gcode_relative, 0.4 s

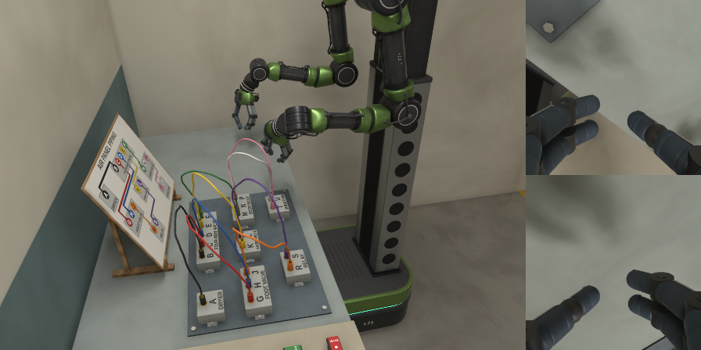R 431 -208 98, 14 37 -92, -71 68 16, 23, tips 0 -20 146, 12 20 147, -12 19 147. L 361 107 125, -3 -41 -91, 72 -64 27, 23, tips 0 21 146, 12 -20 147, -12 -19 146. Base. Camera 587 1302 822, -12 -83 -54, -98 18 -6

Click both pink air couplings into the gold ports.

T1 G91 G1 X-2.5 Y-8.0 Z0.1 A-0.4 B0.5 C-1.3 S23.1
T2 G91 G1 X3.2 Y-2.9 Z-1.1 A0.2 B-1.2 C-0.6 S23.5
